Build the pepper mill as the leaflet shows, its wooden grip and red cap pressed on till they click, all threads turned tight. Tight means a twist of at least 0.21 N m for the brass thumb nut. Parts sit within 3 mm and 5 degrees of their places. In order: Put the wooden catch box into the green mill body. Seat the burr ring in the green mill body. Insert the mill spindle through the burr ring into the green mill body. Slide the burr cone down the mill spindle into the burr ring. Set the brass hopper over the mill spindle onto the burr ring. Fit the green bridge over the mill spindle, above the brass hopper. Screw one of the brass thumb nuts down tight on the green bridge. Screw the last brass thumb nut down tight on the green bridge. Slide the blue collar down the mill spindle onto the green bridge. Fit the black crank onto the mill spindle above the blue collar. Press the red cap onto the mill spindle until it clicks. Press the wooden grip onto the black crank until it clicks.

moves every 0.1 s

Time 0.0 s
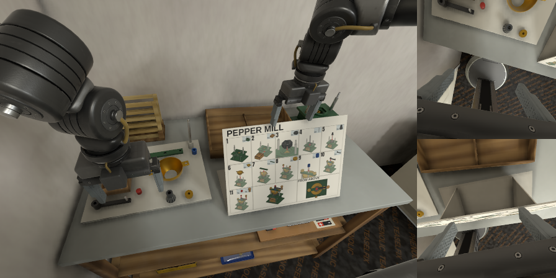C544 R563592363500600500597500523110e606510321 L459594303500600500597500523110e399515297 E487544

hold
R500497500 L500497500
R500490500e500491500 L500490500e500491500
R500482500e500482500 L500482500e500482500
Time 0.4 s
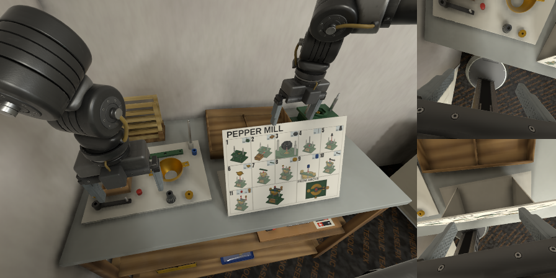C544 R563591363500600500597500523110e606511320 L459593303500600500597500523110e399516296 E487544

R500476499e500477500 L500477499e500477499
R500475499e500477499 L500475499e500476498
R500477499e500479500 L500477500e500478499
R500482500e500481501 L500482500e500482501
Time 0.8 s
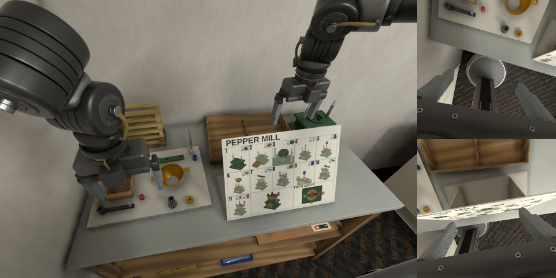C544 R563590363500600500597500523110e606510321 L459592303500600500597500523110e399515296 E487544

R500488500e500484502 L500488500e500486503
hold
R500500500
hold
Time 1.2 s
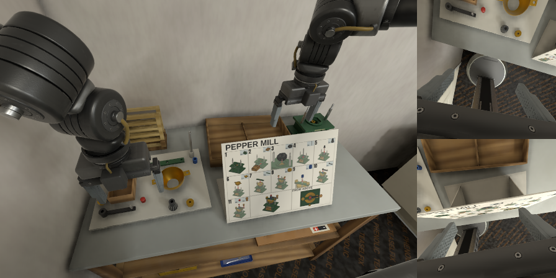C544 R563592363500600500597500523110e606510321 L459594303500600500597500523110e399515297 E487544

hold
hold
E497500
E481499
E453497
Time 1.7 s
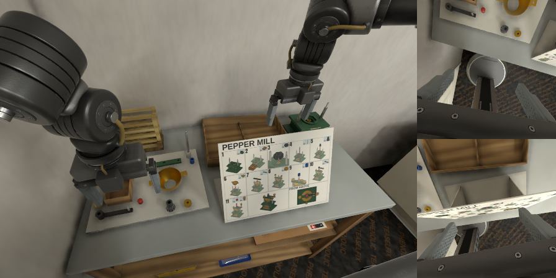C544 R558592366500600500596500527110e602510325 L456594301500600500596500527110e397515293 E485544

E420495
E390494
E367492
E354492
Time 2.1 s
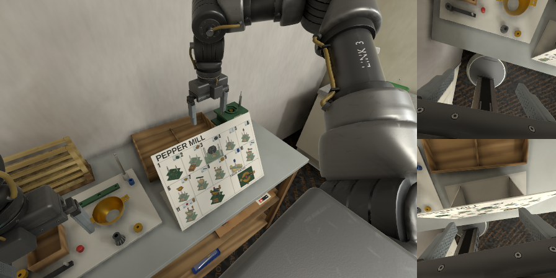C543 R488593376500600500573500568110e547510361 L428594272500600500573500568110e379515237 E457542

E353491
E362492
E381493
E410495
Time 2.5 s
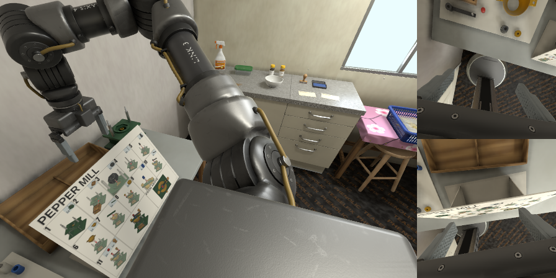C541 R409594345500600500524500597110e466511364 L416595224500600500523500597110e394516168 E424540

E445497
hold
hold
hold
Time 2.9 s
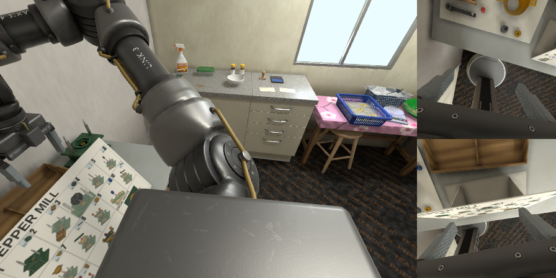C540 R394594331500600500510500599110e448511358 L418595213500600500510500600110e403516154 E416540

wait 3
E501500
E510500
E528501
E553502
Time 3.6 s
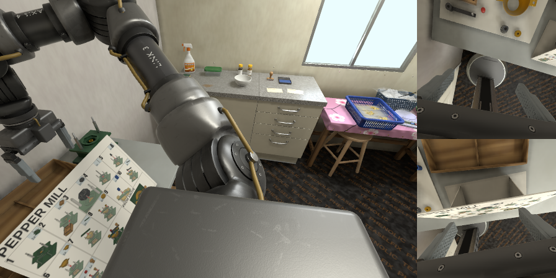C540 R401594338500600500516500599110e457511361 L417595218500600500516500599110e399516161 E420540

E580503
E606503
E629504
E647504
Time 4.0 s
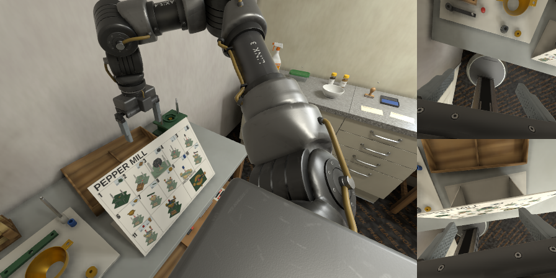C541 R461593371500600500559500581110e521511367 L421595257500600500559500581110e380516214 E446541

E661505
E670505
E674506
E672506
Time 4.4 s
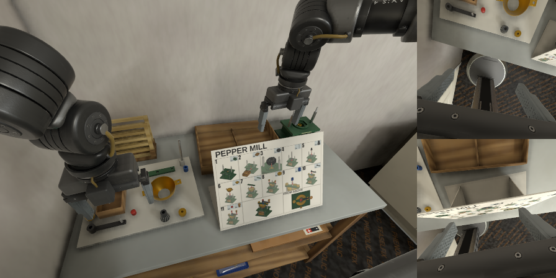C542 R567593361500600500598500520110e609511317 L462594304500600500598500520110e402515300 E489542

E664505
E652505
E634504
E614504
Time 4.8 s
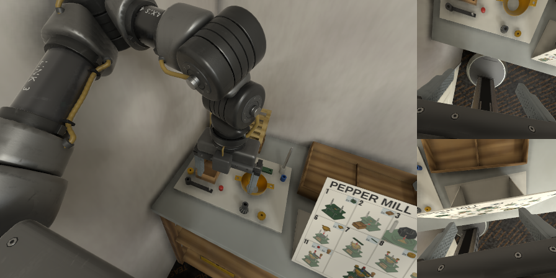C544 R630592302500600500593500462110e640510242 L510594313500600500593500462110e458515343 E522543

E589503
E562502
hold
hold
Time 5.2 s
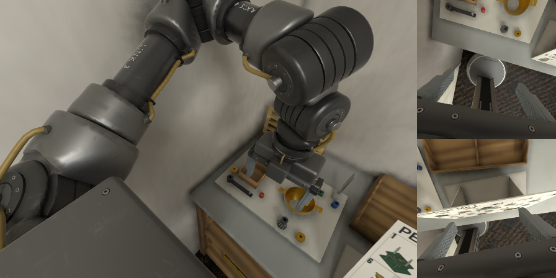C544 R646592257500600500576500435110e637510198 L536594306500600500576500435110e496515351 E541544

hold
hold
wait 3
B500500499
B500500495
